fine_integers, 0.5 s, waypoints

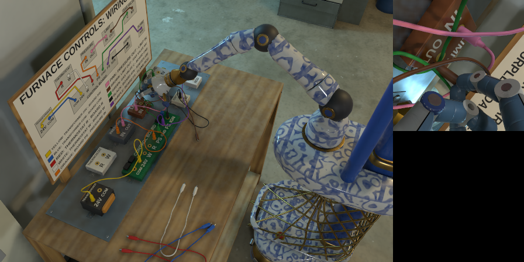R 808 81 910, 76 26 -60, 58 15 80, 12, tips 0 28 102, 7 2 143, -6 2 142. Base. Camera 132 1041 2071, 26 -58 -77, -91 -41 1
80757,8120,90990,14628,19440,10025,1205,0,2822,10193,726,216,14261,-585,229,14246,0,0,0

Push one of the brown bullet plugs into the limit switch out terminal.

80131,8208,92944,14668,19504,9976,1225,0,2814,10172,-581,-384,13356,706,-246,13402,-4,-24,0
